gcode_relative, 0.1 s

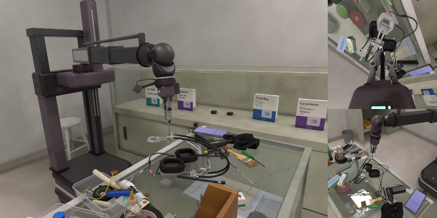R 1019 -313 188, 13 -7 -99, -82 55 -14, 10. Camera 1438 -846 396, -61 75 -26, 78 63 -3

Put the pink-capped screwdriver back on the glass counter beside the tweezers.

G91 G1 X0.2 Y-0.7 Z0.8 A0.6 B0.4 C-0.2 S0.0
